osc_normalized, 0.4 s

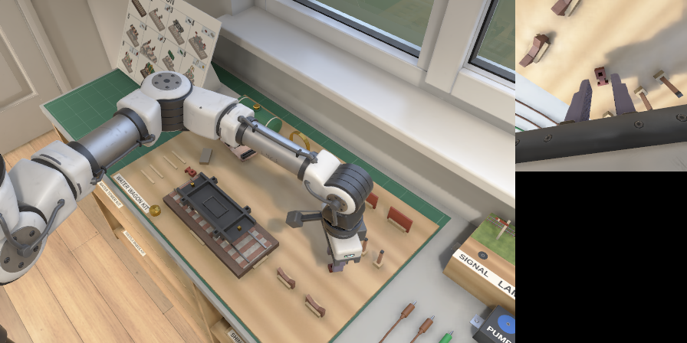R 645 -301 54, 0 0 -100, 68 73 0, 28. Base. Camera 236 -476 817, 49 44 -75, 62 -78 -5

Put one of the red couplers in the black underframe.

[-0.001, 0.000, -0.135, 0.002, 0.002, 0.013, 0.49, 0.000, 0.000, 0.000]
